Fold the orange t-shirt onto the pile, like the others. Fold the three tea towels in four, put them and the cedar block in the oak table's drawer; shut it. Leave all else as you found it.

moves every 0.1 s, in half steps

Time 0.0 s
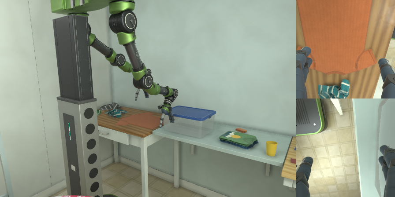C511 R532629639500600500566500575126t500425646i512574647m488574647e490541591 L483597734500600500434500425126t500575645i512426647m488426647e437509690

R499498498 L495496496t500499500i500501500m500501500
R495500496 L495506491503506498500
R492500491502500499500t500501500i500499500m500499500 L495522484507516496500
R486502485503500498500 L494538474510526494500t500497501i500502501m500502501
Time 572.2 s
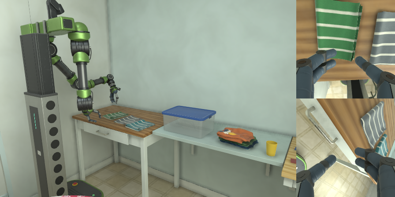C511 R384636705557573538570432524036t500473645i512526647m488526647e390578605 L412613782501600502567501426037t500528646i512474647m488474647e339560733

R468518521502458476500t500499500i500501500m500502500 L458494567498498501500t500501500m500499500
R469520523503456477500i500501500 L457496565498496501500m500499500
R469522523504456476500t500499500i500502500 L459496564t500501500m500499500
R471522522504456476500 L458496562498496501500
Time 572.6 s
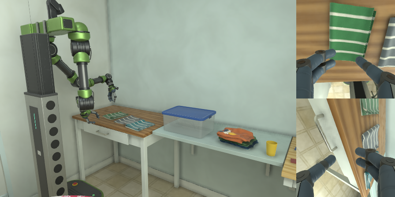C511 R379639709556564553552424538039t500472645i512527647m488528647e391578608 L405613793500600501569501427039t500528646i512473647m488473647e337557739

R471522522504458476500 L460496559497498499500
R479516515502470485500 L471496541
R488508507502484492500 L483498522
hold
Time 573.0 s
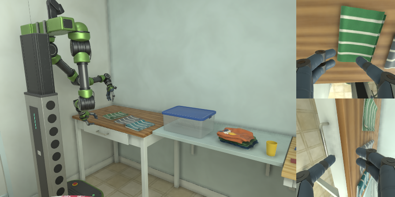C511 R376642713551557564536418545040t500471645i512528647m488528647e392579609 L400613801501600500569499428039t500529646i512473647m488472647e336553744

hold
L500498496
hold
hold
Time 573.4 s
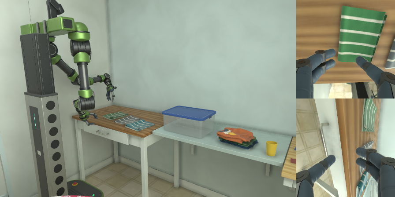C511 R376642712551557565535418545040t500471645i512528647m488528647e392579609 L400613801500600500569500428039t500529646i512473647m488472647e336553744

hold
hold
R501500497
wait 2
R499502498 L498502497
R499514498e498516501 L498512497e503514501
R499530498e498534501 L498530497e503532501
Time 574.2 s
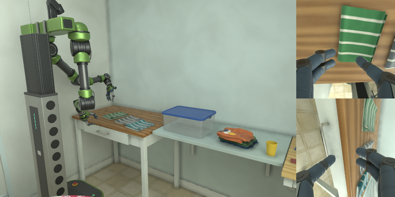C511 R376643712551557565535418545040t500471645i512528647m488528647e392579609 L400613801500600500569500428039t500529646i512473647m488472647e336554744

R499550498e498550501 L499550498e503546501
R499564498e499556503 L501564497e504552502
R499566498e499556503 L502564499e504552502
R499560498e498556501 L499558498e503552501
